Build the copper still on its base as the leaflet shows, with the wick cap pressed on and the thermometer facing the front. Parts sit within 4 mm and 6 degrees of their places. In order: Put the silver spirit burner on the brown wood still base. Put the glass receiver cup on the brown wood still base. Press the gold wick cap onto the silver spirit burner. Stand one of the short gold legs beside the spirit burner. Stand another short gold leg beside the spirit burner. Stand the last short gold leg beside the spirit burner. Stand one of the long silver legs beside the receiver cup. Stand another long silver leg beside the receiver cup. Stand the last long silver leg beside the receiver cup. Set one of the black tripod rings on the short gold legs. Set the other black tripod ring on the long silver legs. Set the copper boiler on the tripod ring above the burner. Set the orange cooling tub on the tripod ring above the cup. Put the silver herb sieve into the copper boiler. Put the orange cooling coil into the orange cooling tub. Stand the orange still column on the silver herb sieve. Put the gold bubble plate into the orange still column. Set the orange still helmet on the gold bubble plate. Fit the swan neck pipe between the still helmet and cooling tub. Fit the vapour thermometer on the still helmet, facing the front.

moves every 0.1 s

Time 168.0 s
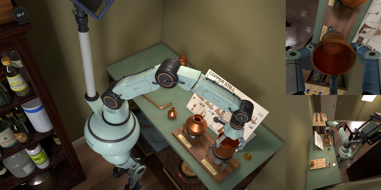C549 R607766408500600500591500542096t500445647i548528647m451529647e530683444

R500503500
R500504500
R500504501
R500504501
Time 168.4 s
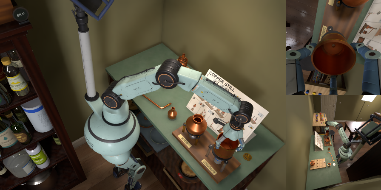C549 R607768408500600500591500542096t500445647i548528647m451529647e531684444

R500503500
R500504500
R500504500
R500504500
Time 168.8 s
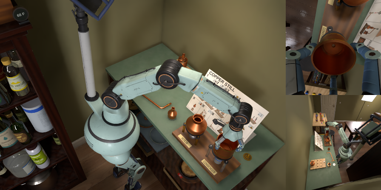C549 R607770408500600500591500542096t500445647i548528647m451529647e531684444

R500503500
R499502500
hold
hold
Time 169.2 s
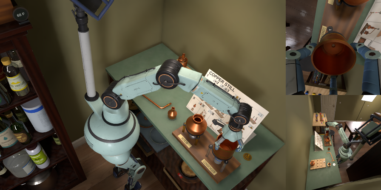C549 R607771408500600500591500542096t500445647i548528647m451529647e531684444

hold
Rt500512500i482491499m518491499
Rt500501500i500500501m500500501
R500500500t500498500i502501500m498501500
R500498500t500496500i503502500m497502500
R501492500t500489500i508505500m492505500
R501484500t500489500i509505500m491505500
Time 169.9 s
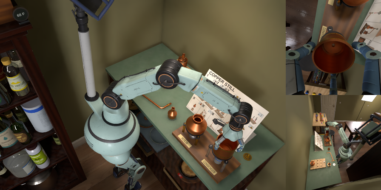C549 R607770408500600500591500542107t500439647i553531647m446532647e531684444

R500477500t500493500i506503500m495502500
R499476500
R500485500
R500495500
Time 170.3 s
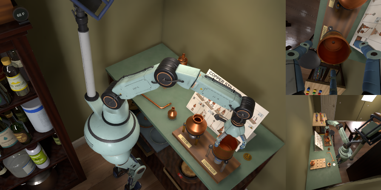C549 R607761408500600500591500542119t500432647i559534647m441534647e529682444

hold
hold
R498492502t500507500i496498500m504498500
R495485506t500513500i491495500m510495500
R488483516i491495500
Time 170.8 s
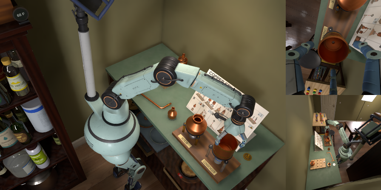C549 R606758409500600500591500542109t500439647i555532647m445532647e528680445

R480486526i491495500m509495500
R472491534t500503500i491495500m509494500
R467498540t500503500i491495500m510494500
R466503542t500505500i490494500m510494500
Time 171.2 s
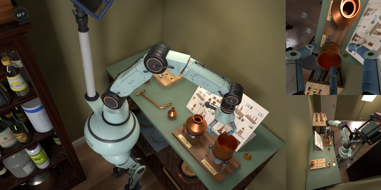C549 R594754423501600500591499542087t500446647i544525647m456525647e516669455

R466507542t500507500i490494500m510494500
R466509541t500508500i490494500m511494500
R466510541t500511500i489494500m511494500
R466511542t500512500i489494500m510494500
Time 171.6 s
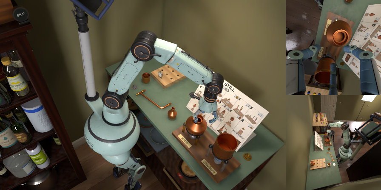C549 R579758441501600500591499542062t500456647i532519647m469518647e502661464

R466511542t500512500i495497500m505497500
R467511542t500509499i498499499m502499499
R467511541t500507498i490494497m510495497
R466511541t500505500i498499500m501499500
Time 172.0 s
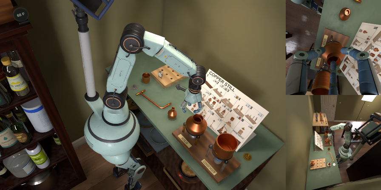C549 R565763460501600500591499542043t500469646i525514646m476514646e490656470

R466511541t500506499i492495498m508495498
R466511542t500501501i503502501m497502501
R467511542
R467512542
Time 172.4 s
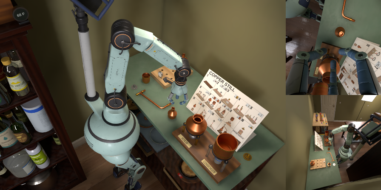C549 R550768478501600500591499542037t500472646i523513646m478513646e479654473

R467512541
R466511541
R467511541
R467511543
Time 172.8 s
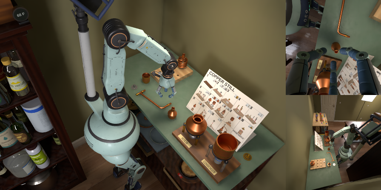C549 R535773496501600500591499542040t500471647i524514647m476514646e473653473

R467511543
R467511542
R467511542
R466512543
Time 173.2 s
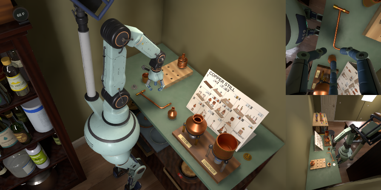C549 R520778514501600500591499542040t500471647i524514647m476514646e473653474

R467512543
R467513542
R467514542
R468517542
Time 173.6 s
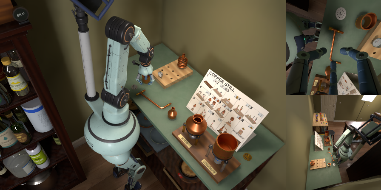C549 R506783530501600500591499542040t500471647i524514647m476514646e477655483

R469521541
R470526539
R473530535
R479534528
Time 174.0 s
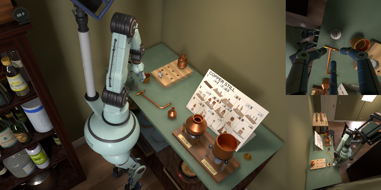C549 R491795549501600501591499542040t500471647i524514647m476514646e479660501

R486535520
R492531512
R496525506
R499514502
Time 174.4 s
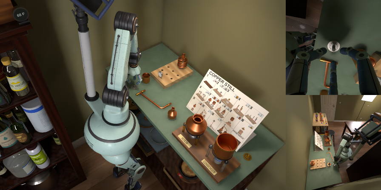C549 R487808554500600501591500542040t500471647i524514647m476514646e481667515

R500504500500500500500
hold
hold
R501509501t500505500i496497500m504497500
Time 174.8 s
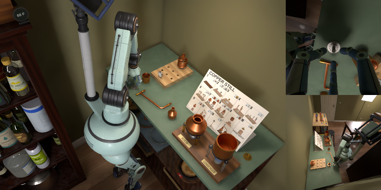C549 R487809554500600501591500542040t500471647i524514647m476514646e481668516

R501517501
R501517501t500505500i496497500m504497500
R500513500t500505500i496498500m504498500
R500508499t500505500i496498500m504498500
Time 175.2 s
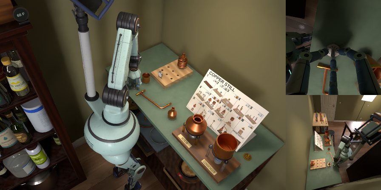C549 R487815555500600501591500542030t500477647i521512647m480511647e483672522

R500503500t500505500i496498500m504498500
Rt500505500i496498500m504498500
Rt500505500i496498500m504498500
Rt500505500i496497500m504497500
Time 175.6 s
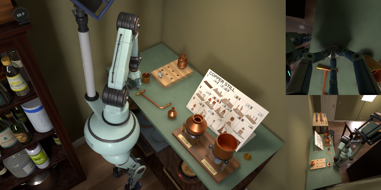C549 R487816555500600501591500542018t500484647i515509647m485509647e483672523

Rt500505500i495497500m504497500
Rt500505500i495497500m504497500
Rt500505500i495497500m505498500
Rt500501499i499499499m501500499
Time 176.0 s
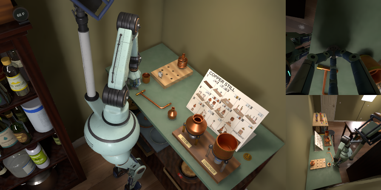C549 R487816555500600501591500542009t500489647i511506647m488506647e483672523

Rt500505497i493496496m507496496
R500500500t500510494i487493492m513492492
Rt500513493i483491489m517490489
Rm516491490
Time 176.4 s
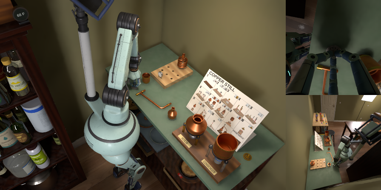C549 R487816555500600501591500542006t500490646i510506646m489506646e483672523

hold
R500499500
R500492500
R500483499
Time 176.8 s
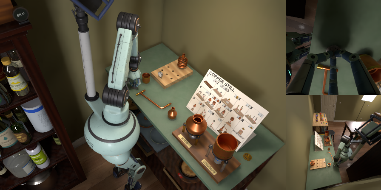C549 R487815555500600501591500542006t500490646i510505646m490506646e483671522

R502473497
R506466493
R513462485
R520461476
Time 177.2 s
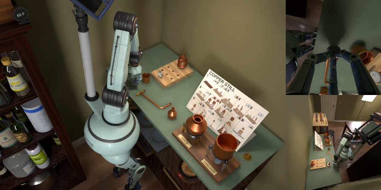C549 R490801551500600502591499542006t500490646i510505646m490506646e481663508

R527465469
R530471465
R532476463
R534479461
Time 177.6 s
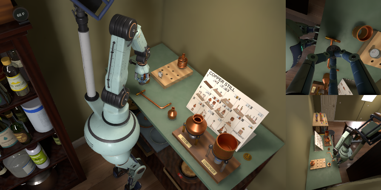C549 R501789539500600502591499542006t500490646i510505646m490506646e479656488

R535482460
R535485459
R536487459
R536487459
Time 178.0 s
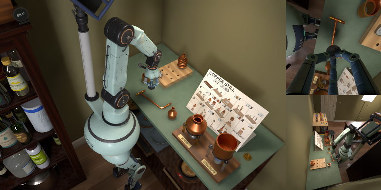C549 R518780519500600502591500542006t500490646i510505646m490506646e476654477

R535487459
R535487459
R536487459
R536486460
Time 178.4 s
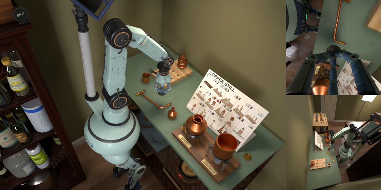C549 R533774501500600502591499542006t500490646i510505646m490506646e474653474

R536487459
R536487459
R536487459499500500500
R536487459
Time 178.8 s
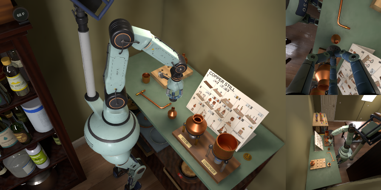C549 R549768484500600502591500542006t500490646i510505646m490506646e479654474

R536488459
R537488458
R537489458
R536491459
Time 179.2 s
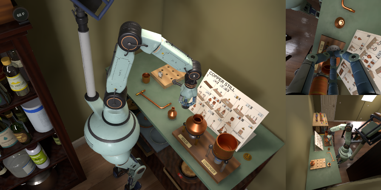C549 R564763466500600501591500542006t500490646i510505646m490506646e490656471

R532494462
R529498466
R522504475
R515508483
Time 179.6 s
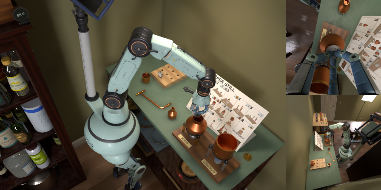C549 R576762452499600501591500542006t500490646i510505646m490506646e501660467

R508506491
hold
hold
hold
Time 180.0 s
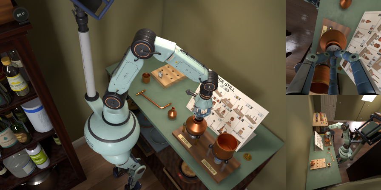C549 R578763449500600500591500542006t500490646i510505646m490506646e503661466

R500501500499500499500
R499502500498500499500
R498502500498500499500
R499503500
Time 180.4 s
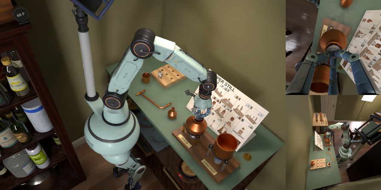C549 R578764449501600498591500542006t500490646i510505646m490506646e502660466

R500505500
R500506500
R500505500
R500505500
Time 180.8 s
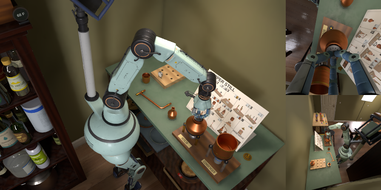C549 R578766449501600498591500542006t500490646i510505646m490506646e503661466

R500505500
R500505500
R500505500
R500505500
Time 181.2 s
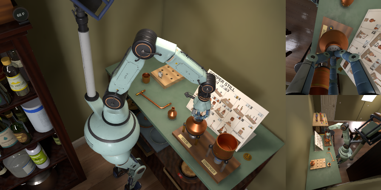C549 R578768449501600498591500542006t500490646i510505646m490506646e504661466

R500505500
R500505500
R500505500
R500505500
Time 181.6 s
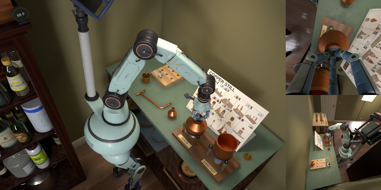C549 R578771449501600498591500542006t500490646i510505646m490506646e505662466

R500503500
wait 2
Rt500506497i492496496m508495495
Rt500499500i499500500m501500500
R500499500t500498500i502501500m498501500
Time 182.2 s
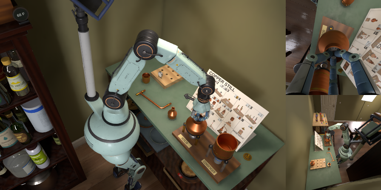C549 R578771449501600498591500542008t500489646i511506647m488506647e506662466

R500497500t500496500i503502500m497502500
R500488500m497502500
R500480500i502501500m498501500
R500485500t500498500
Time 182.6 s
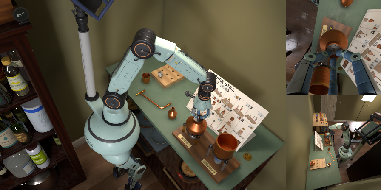C549 R578766449502600498591499542015t500486646i514508646m486508647e503661466

Rt500498500i501501500
hold
R500500500t500499500
R500499501t500493500i505503500m495503500
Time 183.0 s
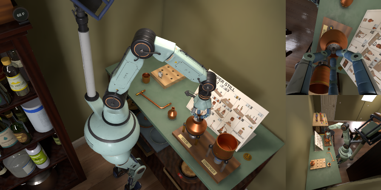C549 R578765449501600498591500542017t500483646i514508646m485508647e503661466

R500495506t500483500i514508500m486509500
R500490513m487508500
R500490524
R499494534
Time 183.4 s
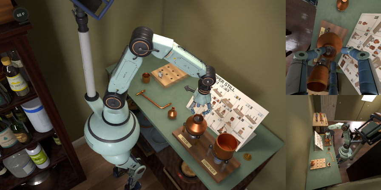C549 R578762457501600498591500542048t500467646i527516646m473516647e501660468

R500497543
R500499549
R500501552
R500502553
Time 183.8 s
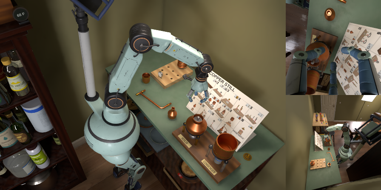C549 R578762479501600497591500542049t500467646i528516646m472516647e499659474

R500503553
R500504553
R500504553
R499505552
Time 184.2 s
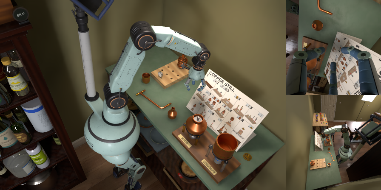C549 R577763502501600498591500542049t500467646i528516646m472516647e501661481

R499505553502500500500
R500504553
R500504552
R500505552
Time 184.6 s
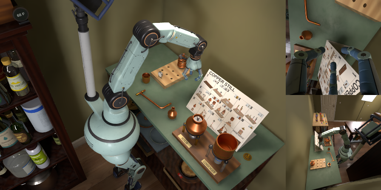C549 R577765525501600499591499542049t500467646i528516646m472516647e505664489

R500505553
R500504552
R500504553
R500504553
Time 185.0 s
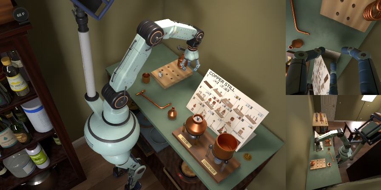C549 R577767546501600499591499542049t500467646i528516646m472516647e510671500

R500505552
R499505552502500500500
R500505552
R500506552
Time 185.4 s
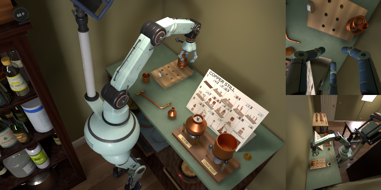C549 R576769572501600500591499542049t500467646i528516646m472516647e514680513

R500507552
R500508551
R499510545
R499512538
